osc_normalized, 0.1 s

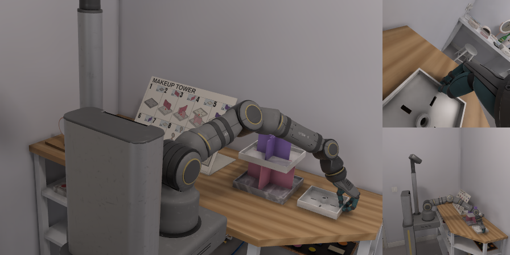R 597 -297 24, 21 13 -97, 0 -99 -14, 0, tips 13 31 104, 18 41 105, 3 42 105. Base. Camera -735 -556 736, 78 51 -36, 56 -82 6

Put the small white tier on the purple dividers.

[0.000, -0.001, 0.065, 0.000, 0.000, 0.000, 0.99, 0.000, 0.000, 0.000, 0.000, 0.000, 0.000, 0.000, 0.000, 0.000, 0.000, 0.000, 0.000]
